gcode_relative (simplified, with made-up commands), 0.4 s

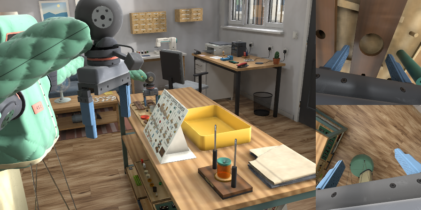R 587 -651 521, 0 0 -100, -43 -90 0, 110. L 584 930 31, 0 0 -100, 95 30 0, 80. Base. Camera 707 -1216 742, -3 95 -32, 100 2 -5

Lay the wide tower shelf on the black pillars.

T2 G91 G1 X0.5 Y-0.3 Z3.9 A-0.1 B0.1 C0.0 S55.6
